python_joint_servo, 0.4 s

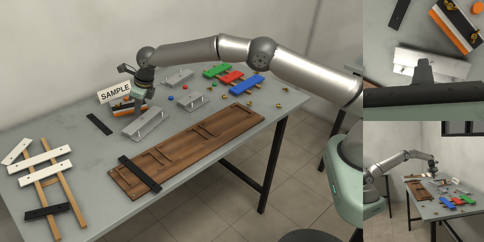R joints 10 65 4 41 -3 59 -1, 805 -112 79, 25 -3 -97, -11 -99 0, 0. Torso joints 535. Camera 481 813 768, 13 -78 -61, -99 -17 0
arm.servo_j([0.170, 1.139, 0.062, 0.718, -0.050, 1.028, -0.021])
arm.gripper.move(0.000)
torso.move(0.535)

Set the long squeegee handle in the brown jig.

arm.servo_j([0.163, 1.140, 0.052, 0.718, -0.049, 1.019, 0.017])
